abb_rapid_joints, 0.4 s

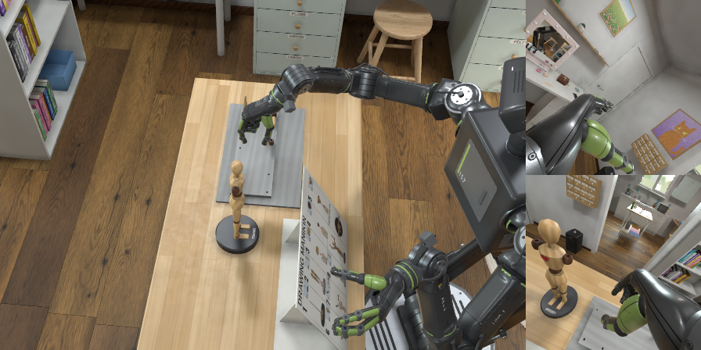R joints 58 48 -32 92 52 -83 44, 598 -316 252, 9 25 -96, 96 -27 2, 25, tips 15 19 124, 15 75 125, 6 44 74, -10 40 65, -21 39 60. L joints 44 26 -9 127 -14 -83 113, 555 304 486, 98 -22 2, -22 -97 -9, 96, tips 15 12 123, 21 -106 124, 4 -106 125, -13 -107 122, -28 -104 102. Torso joints 475. Base. Camera 839 824 1599, -14 -60 -79, -98 20 3
T_ROB_R: MoveAbsJ [58.1,47.9,-32.3,91.6,51.9,-82.9,43.6], vmax, fine, tool0;
T_ROB_R: g_MoveTo 24.9;
T_ROB_R: Set_thumb [15.0,19.2,124.1];
T_ROB_R: Set_index [14.8,74.5,124.9];
T_ROB_R: Set_middle [6.4,43.6,74.3];
T_ROB_R: Set_ring [-9.8,40.0,65.2];
T_ROB_R: Set_little [-21.1,39.2,59.5];
T_ROB_L: MoveAbsJ [43.6,25.7,-9.5,127.1,-13.7,-82.9,113.0], vmax, fine, tool0;
T_ROB_L: g_MoveTo 96.0;
T_ROB_L: Set_thumb [15.0,12.0,123.1];
T_ROB_L: Set_index [21.1,-105.7,124.2];
T_ROB_L: Set_middle [4.0,-106.2,125.3];
T_ROB_L: Set_ring [-12.6,-106.9,121.5];
T_ROB_L: Set_little [-28.1,-104.4,102.2];
Set_torso [475.5];
Set_base [0.0,0.0,0.0];

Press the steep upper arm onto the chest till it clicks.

T_ROB_R: MoveAbsJ [53.7,53.4,-37.7,95.7,44.2,-84.5,39.5], vmax, fine, tool0;
T_ROB_R: g_MoveTo 24.6;
T_ROB_R: Set_thumb [15.0,19.6,124.9];
T_ROB_R: Set_index [14.7,74.4,124.9];
T_ROB_R: Set_middle [6.3,43.7,74.4];
T_ROB_R: Set_ring [-9.9,39.8,65.8];
T_ROB_R: Set_little [-21.4,39.4,59.0];
T_ROB_L: MoveAbsJ [43.6,25.6,-9.5,127.1,-13.7,-82.9,113.0], vmax, fine, tool0;
Set_base [0.0,0.1,0.0];
